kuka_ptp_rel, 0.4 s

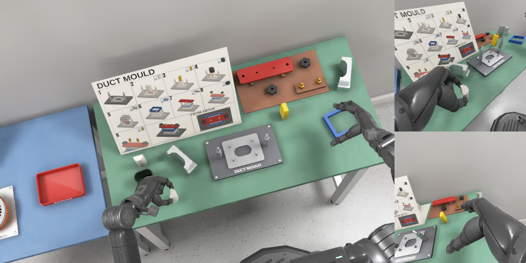R joints -13 28 35 134 48 -74 55, 380 -362 180, 47 57 -67, 77 -64 0, 96, tips 15 -12 123, 21 106 124, 4 106 125, -13 107 122, -28 104 102. L joints 30 33 -20 92 75 -75 -3, 474 164 88, -25 -43 -87, -84 54 -3, 15, tips 15 -25 124, 15 -66 126, 6 -43 65, -9 -41 57, -21 -40 52. Torso joints 364. Base. Camera 45 136 1641, 34 -9 -94, -49 -87 -10

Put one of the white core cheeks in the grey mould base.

L: PTP_REL {A1 0.13, A2 -0.01, A3 -0.02, A4 0.53, A5 -0.28, A6 -0.09, A7 0.82}
L: GRIP(0.8)
L: SET_middle({middle_x 0.0, middle_y -1.7, middle_z -0.9})
L: SET_ring({ring_x -1.1, ring_y -0.6, ring_z -0.3})
L: SET_little({little_x -0.9, little_y -1.7, little_z -1.6})
